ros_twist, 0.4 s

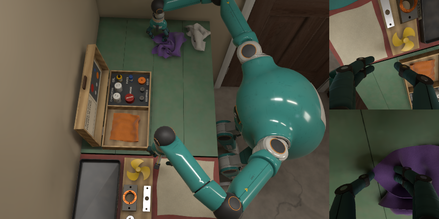R 502 -518 777, -1 -1 -100, -99 16 1, 42, tips 0 -30 145, 12 29 147, -12 29 147. L 509 217 934, 1 0 -100, 92 -39 0, 43, tips 0 31 146, 12 -29 147, -12 -30 147. Base. Camera 559 579 2126, -5 -43 -90, -100 4 4

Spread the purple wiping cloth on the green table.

right_twist: {linear: {x: 0.000, y: 0.000, z: 0.000}, angular: {x: 0.00, y: 0.00, z: 0.00}}
right_gripper: {position: 0.010}
right_thumb: {thumb_x: 0.000, thumb_y: 0.049, thumb_z: -0.013}
right_index: {index_x: 0.000, index_y: -0.037, index_z: -0.010}
right_middle: {middle_x: 0.000, middle_y: -0.037, middle_z: -0.010}
left_twist: {linear: {x: 0.000, y: 0.000, z: 0.000}, angular: {x: 0.00, y: 0.00, z: 0.00}}
left_gripper: {position: 0.044}
left_thumb: {thumb_x: 0.000, thumb_y: 0.000, thumb_z: 0.000}
left_index: {index_x: 0.000, index_y: 0.000, index_z: 0.000}
left_middle: {middle_x: 0.000, middle_y: 0.000, middle_z: 0.000}
cmd_vel: {linear: {x: 0.000, y: 0.000}, angular: {z: 0.000}}
